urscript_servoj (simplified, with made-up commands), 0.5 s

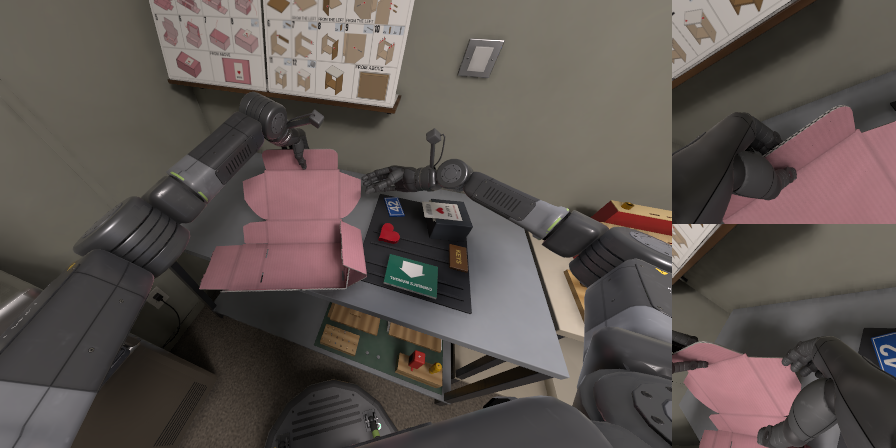R joints 63 60 -64 89 107 -33 56, 585 -222 990, 9 93 -35, 93 -21 -32, 80, tips 15 -1 124, 21 94 125, 4 94 125, -12 95 121, -28 96 106. L joints 84 2 -62 51 52 -64 31, 681 -51 1020, 5 -16 -99, -96 28 -9, 0, tips 16 -40 124, 22 -53 125, 4 -52 125, -13 -50 122, -27 -49 109. Torso joints 291. Base. Head -12 44. Camera 93 -21 1382, 67 -15 -73, -21 -98 1
right: servoj([1.0955, 1.0453, -1.1239, 1.5510, 1.8749, -0.5689, 0.9787])
right: rq_move(42)
right: set_thumb([0.015, -0.001, 0.124])
right: set_index([0.021, 0.094, 0.125])
right: set_middle([0.004, 0.094, 0.125])
right: set_ring([-0.012, 0.095, 0.121])
right: set_little([-0.028, 0.096, 0.106])
left: servoj([1.4626, 0.0305, -1.0798, 0.8835, 0.9033, -1.1206, 0.5391])
left: rq_move(255)
left: set_thumb([0.016, -0.040, 0.124])
left: set_index([0.022, -0.053, 0.125])
left: set_middle([0.004, -0.052, 0.125])
left: set_ring([-0.013, -0.050, 0.122])
left: set_little([-0.027, -0.049, 0.109])
set_torso([0.291])
set_base([0.000, 0.000, 0.0000])
set_head([-0.2086, 0.7765])

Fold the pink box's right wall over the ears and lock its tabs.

right: servoj([1.0961, 1.1263, -1.1238, 1.7395, 1.7694, -0.6577, 0.7675])
right: rq_move(44)
right: set_thumb([0.015, 0.000, 0.124])
right: set_middle([0.004, 0.093, 0.125])
right: set_ring([-0.012, 0.094, 0.121])
right: set_little([-0.028, 0.097, 0.106])
left: servoj([1.4632, 0.0297, -1.0802, 0.8823, 0.9021, -1.1214, 0.5408])
left: set_thumb([0.020, -0.077, 0.103])
left: set_index([0.019, -0.034, 0.115])
left: set_middle([0.005, -0.042, 0.119])
left: set_ring([-0.012, -0.045, 0.119])
left: set_little([-0.027, -0.049, 0.108])
set_base([0.000, 0.000, -0.0004])
